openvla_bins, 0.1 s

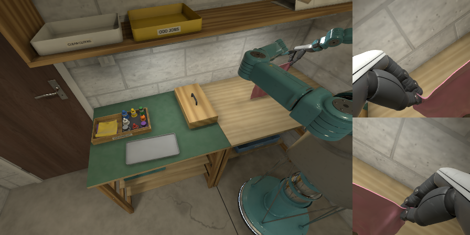R 725 -345 1008, -22 70 67, -26 -71 66, 0, tips 15 42 125, 22 50 126, 4 46 124. L 526 -295 986, 24 61 76, 25 72 -65, 0, tips 13 -40 125, 21 -49 125, 5 -49 126. Base. Camera 1609, -6 -66 -75

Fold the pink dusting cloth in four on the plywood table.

129 131 127 129 131 125 0 128 128 128 128 128 128 128 128 128 129 132 128 128 128 128 0 128 128 128 128 128 128 128 128 128 128 128 128
